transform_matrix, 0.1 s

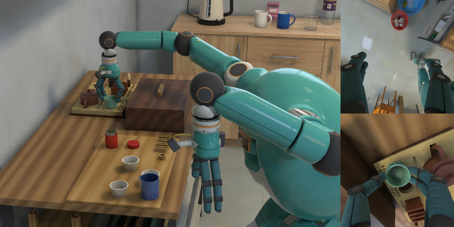R 523 -572 70, 0 0 -100, 76 -64 0, 46, tips 0 -32 145, 12 31 146, -12 31 146. L 424 454 243, 0 0 -100, 0 -100 0, 126, tips 0 75 145, 12 -74 147, -12 -74 147. Base. Camera 720 1471 876, -19 -90 -39, -98 21 0
right matrix: 0.645 0.765 0.001 0.523 0.765 -0.645 -0.004 -0.572 -0.002 0.003 -1.000 0.070; gripper: 0.046; thumb: 0.000 -0.032 0.145; index: 0.012 0.031 0.146; middle: -0.012 0.031 0.146
left matrix: 1.000 -0.001 0.000 0.424 -0.001 -1.000 -0.001 0.454 0.000 0.001 -1.000 0.243; gripper: 0.126; thumb: 0.000 0.075 0.145; index: 0.012 -0.074 0.147; middle: -0.012 -0.074 0.147
base: 0.000 0.000 0.000

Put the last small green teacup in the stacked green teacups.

right matrix: 0.645 0.765 0.002 0.523 0.765 -0.644 -0.004 -0.572 -0.002 0.004 -1.000 0.071; gripper: 0.044; index: 0.012 0.032 0.147
